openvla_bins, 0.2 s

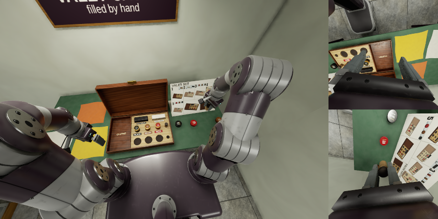R 286 -19 714, 7 44 90, -55 -73 40, 27. L -361 158 556, -1 57 82, -98 -17 11, 94. Base. Head -8 55. Camera 1672, 0 -57 -82

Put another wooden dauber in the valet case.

102 145 134 124 120 117 63 128 128 128 128 128 128 255 128 128 128 128 128
